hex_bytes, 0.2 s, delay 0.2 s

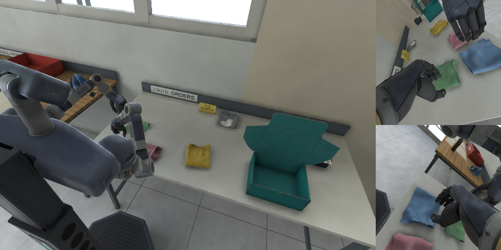R -362 791 802, 0 100 0, -91 0 41, 34, tips 15 23 124, 21 71 125, 4 72 125, -13 72 122, -28 74 110. L -420 784 999, 0 100 -1, -97 0 23, 34, tips 15 -22 125, 21 -71 126, 4 -71 125, -12 -72 121, -27 -74 109. Base. Camera 923, 2 66 75, 100 -4 0

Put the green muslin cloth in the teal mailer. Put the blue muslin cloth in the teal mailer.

8037FA7FE800800800A608008008008008008008008008008008008008008008008027FC7FE800800800A6980080080080080080080080080080080080080080080080D81E7FB
